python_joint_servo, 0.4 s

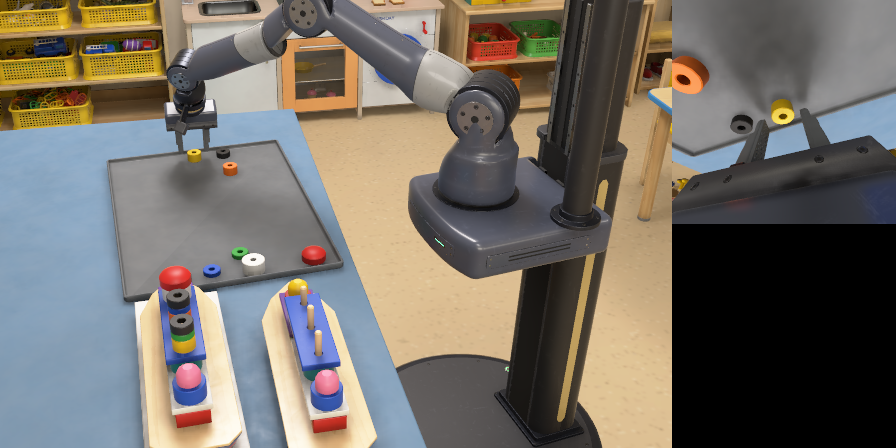R joints 44 71 43 -20 55 -115, 506 -509 41, -5 -34 -94, 99 -15 0, 46. Torso joints 517. Base. Camera 794 1232 865, -29 -81 -51, -94 34 0
arm.servo_j([0.759, 1.243, 0.756, -0.347, 0.962, -2.008])
arm.gripper.move(0.046)
torso.move(0.517)
base.move(0.000, 0.000, 0.000)

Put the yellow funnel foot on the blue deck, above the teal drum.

arm.servo_j([0.759, 1.271, 0.753, -0.354, 0.938, -1.998])
